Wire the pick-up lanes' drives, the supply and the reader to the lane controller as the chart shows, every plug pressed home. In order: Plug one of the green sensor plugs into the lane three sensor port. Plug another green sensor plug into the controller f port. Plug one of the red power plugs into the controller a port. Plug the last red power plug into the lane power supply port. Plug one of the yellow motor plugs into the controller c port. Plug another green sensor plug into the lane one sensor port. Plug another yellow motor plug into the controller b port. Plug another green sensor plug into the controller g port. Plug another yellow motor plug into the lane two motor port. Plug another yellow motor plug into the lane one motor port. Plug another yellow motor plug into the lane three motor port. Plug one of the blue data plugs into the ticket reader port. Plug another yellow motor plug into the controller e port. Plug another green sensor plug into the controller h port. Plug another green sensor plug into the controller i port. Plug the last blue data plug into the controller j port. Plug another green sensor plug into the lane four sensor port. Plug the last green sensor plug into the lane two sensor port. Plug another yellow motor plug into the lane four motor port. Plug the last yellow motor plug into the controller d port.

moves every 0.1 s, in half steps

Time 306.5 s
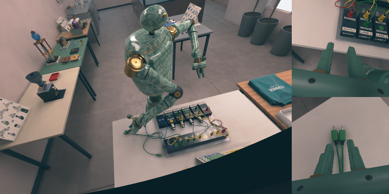C547 R437736380435575511516500599026e531657399 L602697474513564424401501484026e588621575

R496520501500502506500e492506494
hold
R502502499
hold
R499500498499500498486
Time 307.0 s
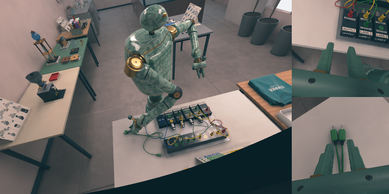C547 R437737380434574511517501599026e530658398 L602697474513564424401501484026e588620575

R491508490
R482520480
R480530480
R486534485
R492530494
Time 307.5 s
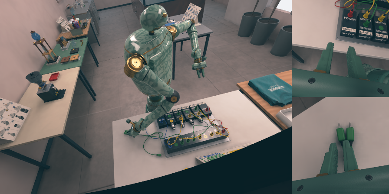C547 R433744376434574511517501599012e525663394 L602697474513564424401501484026e588620575

R496524501500500500510
R499516502
R499506504500500500520
R500502506
R500500506500500500510
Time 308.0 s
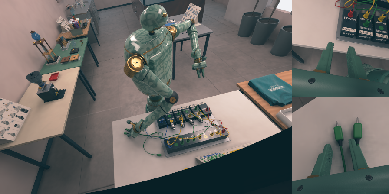C547 R433747377434574511517501599042e524665394 L602697474513564424401501484026e588620575

R498498507
R498500507500500500504
R495500505
R495498505
R497488505
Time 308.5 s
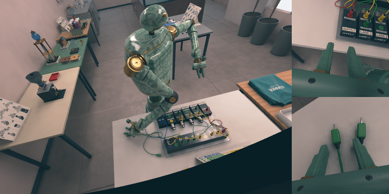C547 R432747379434574511517501599046e524665395 L602697474513564424401501484026e588620575

R501476502
R507468502
R512464505500500500480
R516468506
R519478508
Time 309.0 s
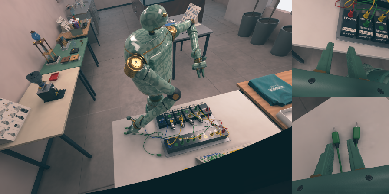C547 R435738380434574511517501599026e528660397 L602697474513564424401501484026e588620575

R514486505
hold
hold
hold
hold
R481512492
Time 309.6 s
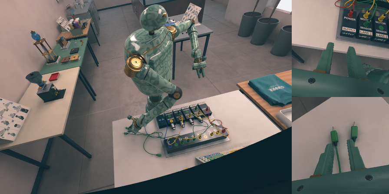C547 R436737380434574511517501599026e530658398 L602697474513564424401501484026e588620575

R465524486
R462532487
R467534494
R477530500
R484524502
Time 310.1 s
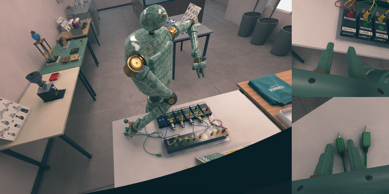C547 R428746378434574511517500598026e522666394 L602697474513564424401501484026e588620575

R490514503
hold
hold
R500500500500500500474
hold
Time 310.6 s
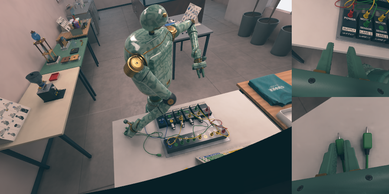C547 R427747378434574511517501599014e520668394 L602697474513564424401501484026e588620575

hold
hold
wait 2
R505462497500498494500
R513422493498494486500e531474508
R535406483497488474500e537464509
